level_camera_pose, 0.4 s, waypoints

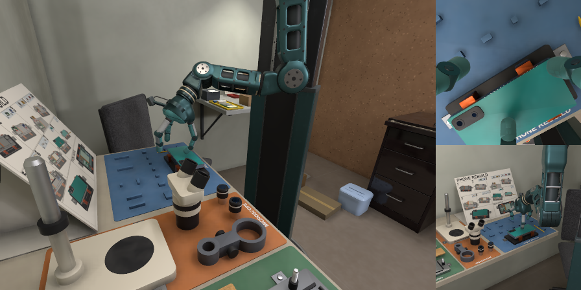R -144 279 668, -27 96 1, 54 14 83, 84, tips 0 -50 153, 44 25 152, -44 25 153. Base. Camera 1160, 1 38 92, 100 -2 0
R464570417473596501554514583084t500500500i500500500m500500500 B500500500

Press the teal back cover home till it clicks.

R463570417471596501550515585084
